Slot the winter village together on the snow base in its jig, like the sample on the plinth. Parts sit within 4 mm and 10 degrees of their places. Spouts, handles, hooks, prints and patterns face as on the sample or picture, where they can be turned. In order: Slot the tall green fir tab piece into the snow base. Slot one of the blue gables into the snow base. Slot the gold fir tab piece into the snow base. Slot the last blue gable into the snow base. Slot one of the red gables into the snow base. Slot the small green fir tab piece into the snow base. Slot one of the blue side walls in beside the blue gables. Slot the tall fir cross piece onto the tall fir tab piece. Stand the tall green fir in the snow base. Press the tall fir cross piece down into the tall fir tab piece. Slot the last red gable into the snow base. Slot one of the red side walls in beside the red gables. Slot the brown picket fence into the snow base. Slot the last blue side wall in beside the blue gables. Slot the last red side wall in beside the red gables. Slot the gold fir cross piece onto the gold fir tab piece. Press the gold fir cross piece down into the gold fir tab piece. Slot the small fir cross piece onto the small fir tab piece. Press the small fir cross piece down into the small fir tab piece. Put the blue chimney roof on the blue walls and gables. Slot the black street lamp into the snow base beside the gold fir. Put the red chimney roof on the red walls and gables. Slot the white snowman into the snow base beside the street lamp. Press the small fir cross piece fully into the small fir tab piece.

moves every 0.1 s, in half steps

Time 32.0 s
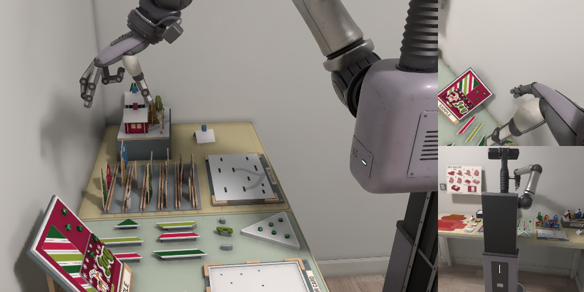C526 R460561420500600500401500489080t513489603i520589604m505590605r491534555e537508477

hold
hold
hold
hold
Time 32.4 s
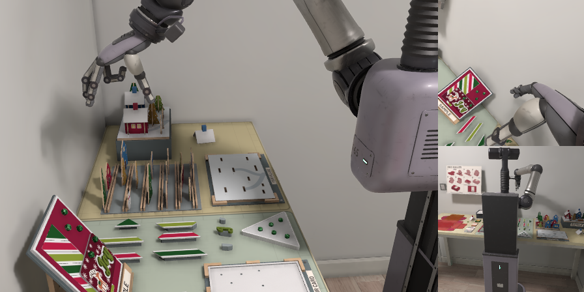C526 R461561420500600500401500489080t513489603i520589604m505590605r491534555e537508477

hold
hold
E499500
E487503
E463508
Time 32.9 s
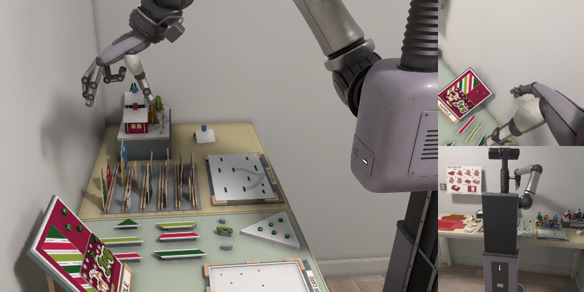C526 R461561420500600500401500489080t513489603i520589604m505590605r491534555e537508477

E432515
E399522
E372528
E352532
